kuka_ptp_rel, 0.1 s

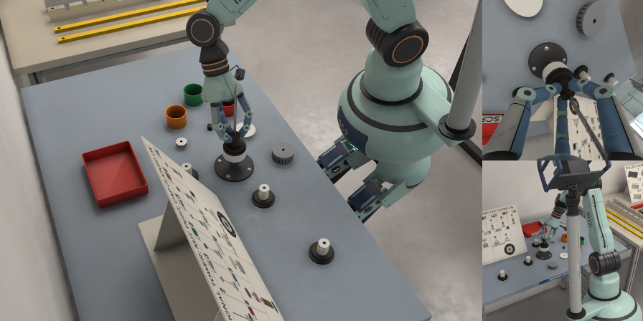R joints 9 17 106 33 59 -127, 426 45 889, -7 45 -89, -12 88 46, 16, tips 0 -10 146, 17 9 146, -17 9 146. Torso joints 166. Base. Camera 768 804 1712, -29 -61 -74, -91 41 2

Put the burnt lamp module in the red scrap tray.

PTP_REL {A1 0.04, A2 -1.14, A3 -0.67, A4 -0.54, A5 1.55, A6 1.07}
GRIP(1.3)
SET_middle({middle_x 0.2, middle_y 1.2, middle_z 0.2})
